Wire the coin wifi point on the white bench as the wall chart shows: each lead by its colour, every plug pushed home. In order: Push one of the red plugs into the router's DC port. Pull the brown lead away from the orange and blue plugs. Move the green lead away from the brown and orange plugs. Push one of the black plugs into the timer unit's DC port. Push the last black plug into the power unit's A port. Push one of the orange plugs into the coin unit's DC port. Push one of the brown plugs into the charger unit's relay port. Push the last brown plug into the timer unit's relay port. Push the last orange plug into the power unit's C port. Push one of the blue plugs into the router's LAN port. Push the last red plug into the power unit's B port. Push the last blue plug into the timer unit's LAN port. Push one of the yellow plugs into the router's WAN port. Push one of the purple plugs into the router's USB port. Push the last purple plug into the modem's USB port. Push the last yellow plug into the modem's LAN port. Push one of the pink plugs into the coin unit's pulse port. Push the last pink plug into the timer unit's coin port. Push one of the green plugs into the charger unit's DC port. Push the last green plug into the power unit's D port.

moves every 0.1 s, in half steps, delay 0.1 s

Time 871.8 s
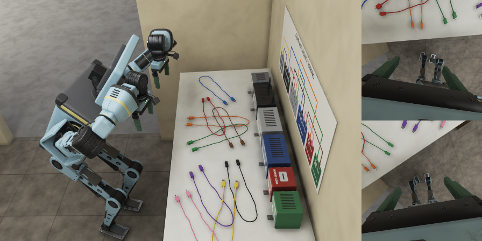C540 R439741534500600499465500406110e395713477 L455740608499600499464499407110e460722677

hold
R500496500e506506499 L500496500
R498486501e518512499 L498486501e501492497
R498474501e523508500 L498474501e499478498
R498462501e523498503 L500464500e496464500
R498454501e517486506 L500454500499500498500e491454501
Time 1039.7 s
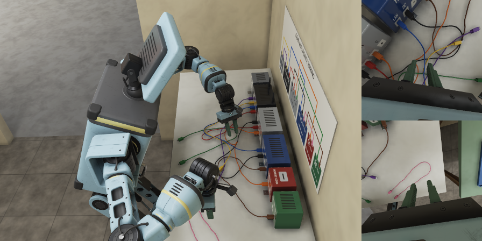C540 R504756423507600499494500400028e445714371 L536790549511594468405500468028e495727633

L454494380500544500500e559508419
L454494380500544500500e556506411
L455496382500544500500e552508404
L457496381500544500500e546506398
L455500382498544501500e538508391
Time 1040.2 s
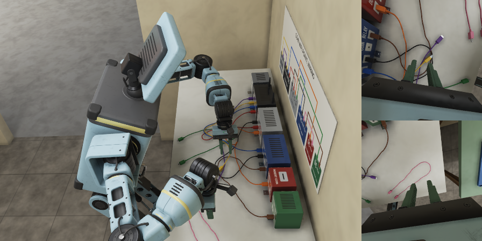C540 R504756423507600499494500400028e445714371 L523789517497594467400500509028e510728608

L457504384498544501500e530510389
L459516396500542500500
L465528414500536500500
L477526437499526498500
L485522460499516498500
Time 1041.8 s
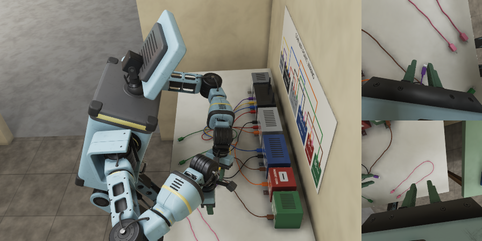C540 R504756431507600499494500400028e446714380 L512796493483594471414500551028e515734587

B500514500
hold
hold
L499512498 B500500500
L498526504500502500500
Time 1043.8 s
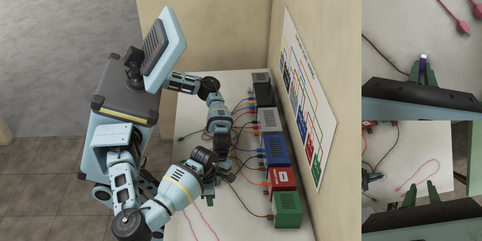C540 R504756436507600499494500400028e446714384 L511813500482594471415500553014e512744591

hold
L500486500500498500500
L500470500500494500500e508478505
L505448504500484500500e511466514
L511434514501474502500e511462526
L525432534501458502500e506462550
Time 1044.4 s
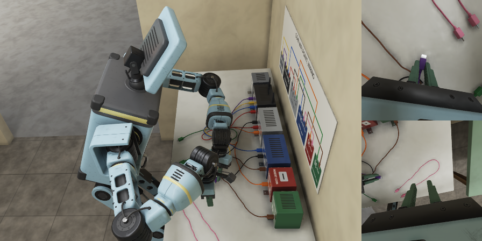C540 R504756436507600499494500400028e446714384 L512803501486594469410500543014e514738595

L538442556498444501500e501466572
L549458582498436501500e492472593
L552470604501438502500e482478604
L550480615501446502500e473482607
L545486618500454500500e465484605
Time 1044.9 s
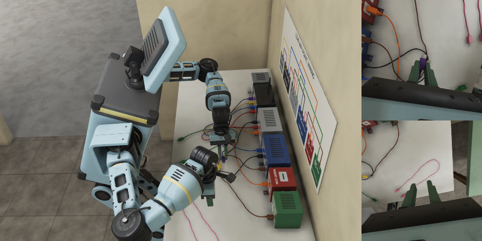C540 R504756436507600499494500400028e446714384 L525792524503594466401500490014e511731619

L539492621500462500500e456486603
L536494623500468500500e448488596
L533498622501472502500e442488590
L533500622501474502500e440488582
L531502623500476500500e437488575
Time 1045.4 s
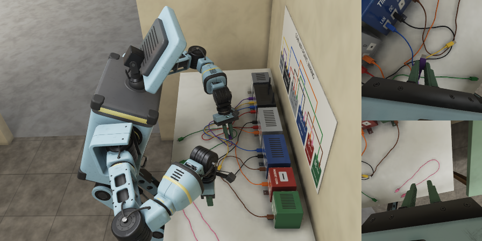C540 R504756436507600499494500400028e446714384 L534791557513594468408499460014e496728645

L531502623502476499500
L531500623502476499500
L531500623500476500500
L532502625500474500500
L533502622503474501500
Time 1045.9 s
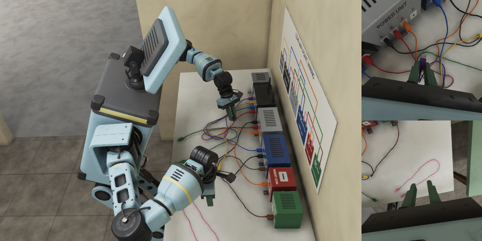C540 R504756436507600499494500400028e446714384 L544791594521594473421499438014e479725661

L531504623503472501500e453484530
L532504625502470499500
L532506625500468500500
L530510624500466500500
L531512623502464499500
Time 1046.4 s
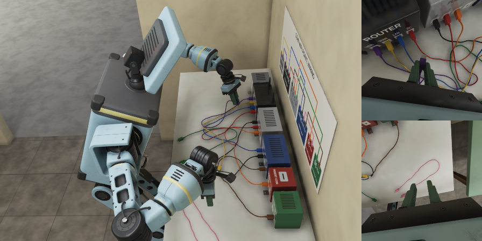C540 R504756436507600499494500400028e446714384 L552793627527594480443499418014e468723667

L531514623502462499500
L531518626500458500500
L530518622500458500500e503500498
L530522605502460499500e516500493
L531522584502464499500
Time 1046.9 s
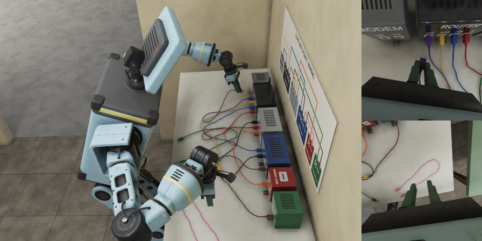C540 R504756436507600499494500400028e446714384 L560797656532594490473499404014e468724667

L533532555502470499500
L537538527500476500500
L537532508500482500500
L532520502502488499500
L521510499
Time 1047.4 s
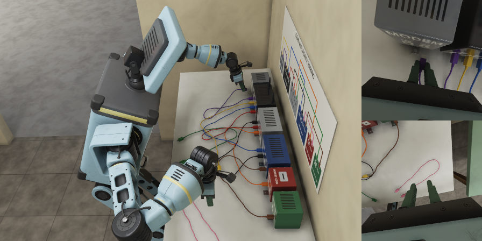C540 R504756436507600499494500400028e446714384 L569805664533594498494500400014e477728661

L511502498
L504500500500500500500
hold
hold
hold
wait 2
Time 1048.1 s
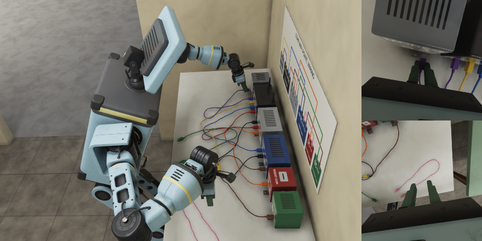C540 R504756436507600499494500400028e446714384 L570806664533594498494500400014e479729660

L502500499
L504500500
L509500499
L511500498
L515502498
L518500499
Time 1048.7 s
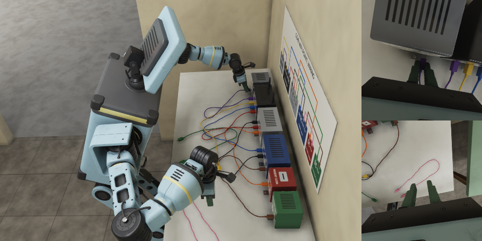C540 R504756436507600499494500400028e446714384 L572806664533594498494500400014e481730658

L522500498
L527500498
L527500498
L525500499
L518500499
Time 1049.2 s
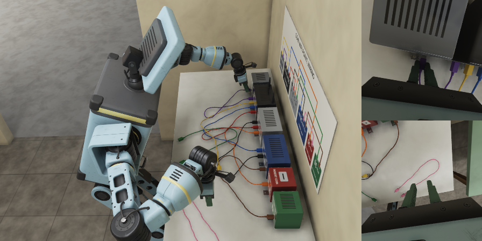C540 R504756436507600499494500400028e446714384 L572806664530595498494500400014e483730657

L511500498
L511500498
hold
L512500497500500496500
hold
L510500497
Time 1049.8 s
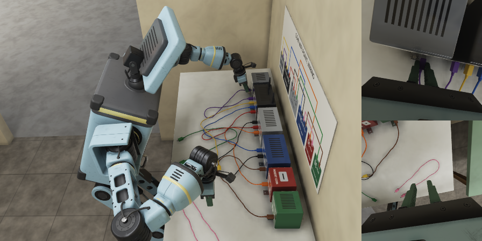C540 R504756436507600499494500400028e446714384 L572806664532595498494500400014e482730658

L500500496
L489500497
L490500499500500496500
L497502502499500494500
L507502500
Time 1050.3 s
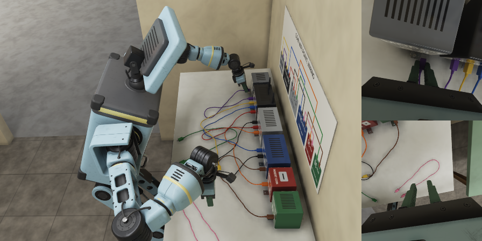C540 R504756436507600499494500400028e446714384 L571806663536593498494500400014e479730660

L512502500501500497500
L516500500
L518500499
L525498499
L530498499
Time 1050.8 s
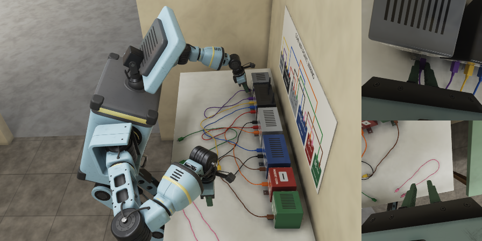C540 R504756436507600499494500400028e446714384 L572806664534594498494500400014e481731658

L530498499
hold
L521500499
L513500499
hold
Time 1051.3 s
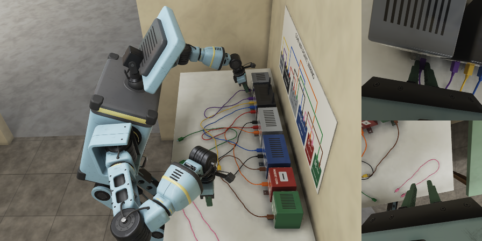C540 R504756436507600499494500400028e446714384 L572806664535594498494500400014e481731659

L515498498
L515498498
hold
L512498497
L502498496
L491498496e485488514
L490498499499500498500
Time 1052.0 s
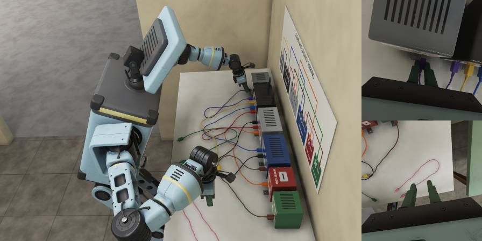C540 R504756436507600499494500400028e446714384 L572806663536593498494500400014e479729660

L498496504
L507496503
L512498500
L515500498
L518500499
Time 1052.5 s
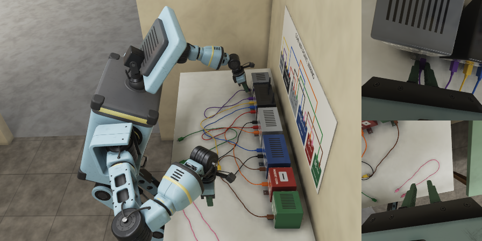C540 R504756436507600499494500400028e446714384 L572806664536593498494500400014e480729659

L524500497
L530500499501498497500
L530500499
hold
L522500498
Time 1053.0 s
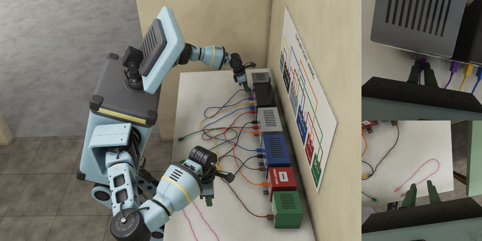C540 R503756436507600499494500400028e446714384 L572806664533594498494500400014e482730658

L515500498
L513500499
hold
L515500498
hold
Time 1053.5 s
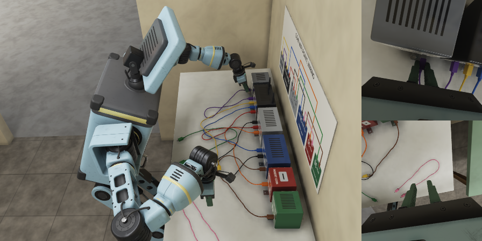C540 R504756436507600499494500400028e446714384 L572806664534594498495500400014e481730659

hold
L514498496500500500500
L511498496500500504500
L516498495500500504500
L520498495500500504500
L522498494499500503500
L525500495500500500500
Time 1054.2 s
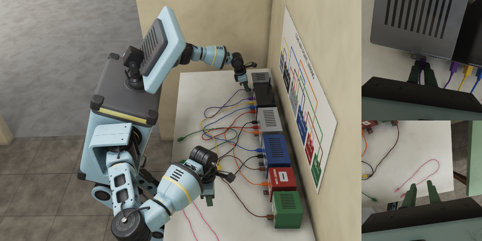C540 R504756436507600499494500400028e446714384 L572805664527596498494500400014e485730655

L525500495
hold
hold
L513500495
L504500495
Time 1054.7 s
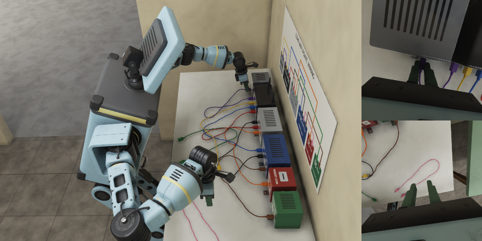C540 R504756436507600499494500400028e446714384 L572805664525597498494500400014e485730655

L504500495
L504498495
L504498495499500498500
hold
L505500497
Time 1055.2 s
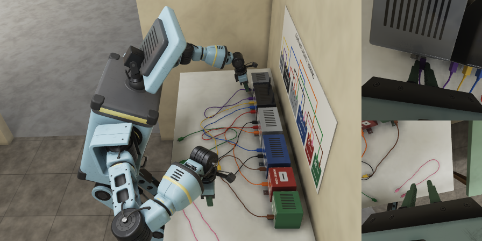C540 R504756436507600499494500400028e446714384 L572805663527596499495500400014e484729657

L507502496499500491500
L510504494500500484500
L515504494499502479500
L518504494498502480500
L520502495497500483500
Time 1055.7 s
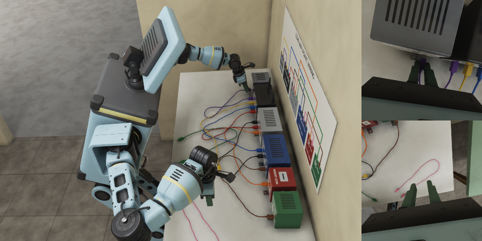C540 R504756436507600499494500400028e446714384 L572806664538593498495500400014e479730660

L522502494498500485500
hold
hold
hold
L513500495
L504500495
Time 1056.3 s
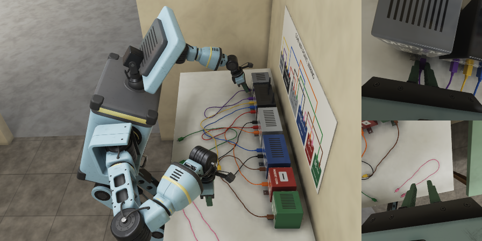C540 R504756436507600499494500400028e446714384 L572806664542591498495500400014e477730661

L501500495
hold
hold
hold
L498500497
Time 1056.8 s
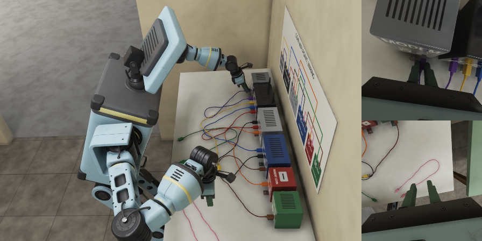C540 R504756436507600499494500400028e446714384 L572806663543590497495500400014e476730662

L493500497500500500500
L492504502502500511500
L494504506502500520500
L500502504500500516500
hold
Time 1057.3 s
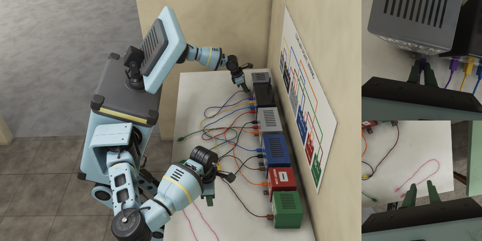C540 R504756436507600499494500400028e446714384 L571807663536593498494500400014e479730660

L505500501500500500500
L509500499
L515500498e517496490
L518500499
L525498499
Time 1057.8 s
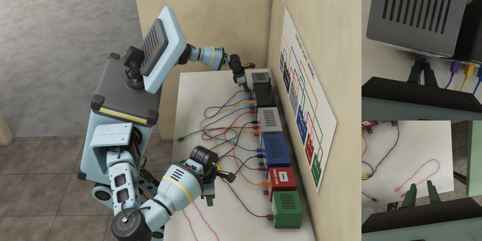C540 R504756436507600499494500400028e446714384 L572807663534594498494500400014e481730658

L530498499
L530498499
hold
L521500499
L513500499
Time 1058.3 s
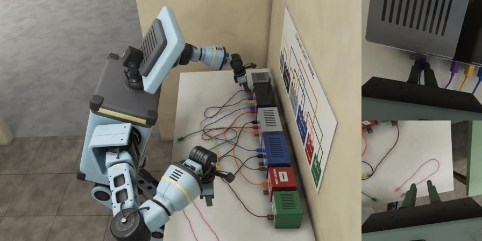C540 R504756436507600499494500400028e446714384 L572807663532595498494499400014e482730657

hold
hold
L515498498
hold
L512498497
L502498496
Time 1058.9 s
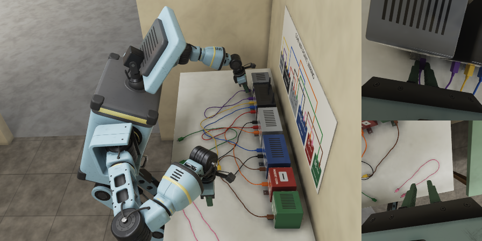C540 R504756436507600499494500400028e446714384 L572807663534594498494500400014e481730658

L491498496
L489498502
L495496508
L501496506499500498500
hold
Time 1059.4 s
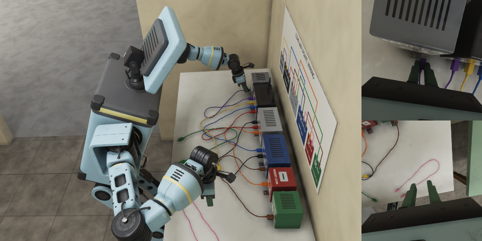C540 R504756436507600499494500400028e446714384 L571806664536593498494499400014e479729660

L505500501
L512500500
L515500498
L520500498
L521500497
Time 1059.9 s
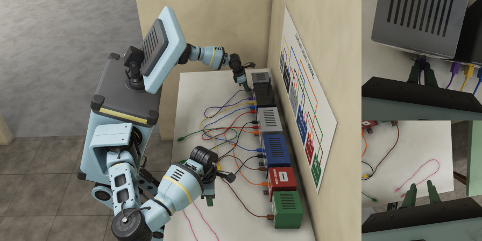C540 R504756436507600499494500400028e446714384 L573806664535594498495499400014e481730658

L524500497
hold
L514500496501500497500
L505500497
L498500497
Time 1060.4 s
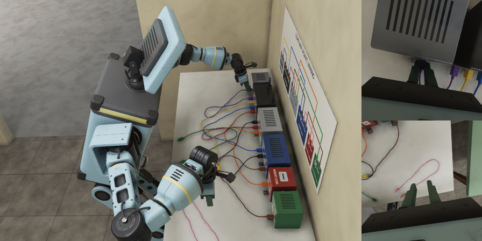C540 R504756436507600499494500400028e446714384 L575806664535594498495500400014e483731657

L496500498
hold
L498500497
hold
L500500500500500500500
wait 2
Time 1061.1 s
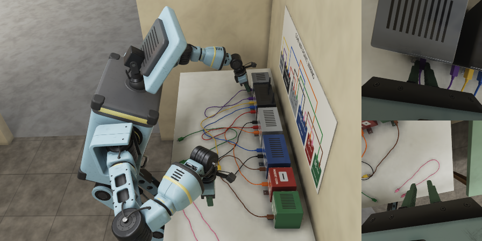C540 R504756436507600499494500400028e446714384 L575806664536593498495500400014e482731658

hold
L498500501500500500514
hold
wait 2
L500498500
L495490499
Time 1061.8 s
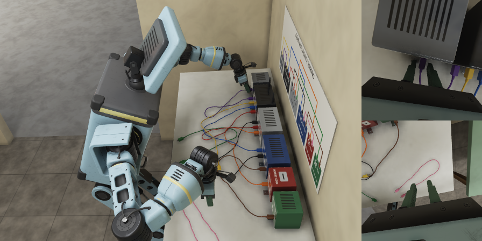C540 R504756436507600499494500400028e446714384 L574806664536593498495500400028e481730658

L486476497500500500493
L475460489500504500500
L466446478500506500500
L462454444499514503500
L462472409499524503500
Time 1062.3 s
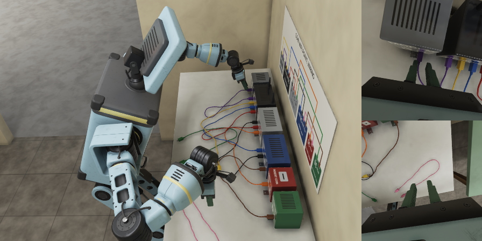C540 R504756436507600499494500400028e446714384 L568797661536593497492500400021e473725664

L462486385500530504500
L461492376500532504500e495490503
L461494372500534504500e508490498
L461494372500534504500
L461496372500534504500
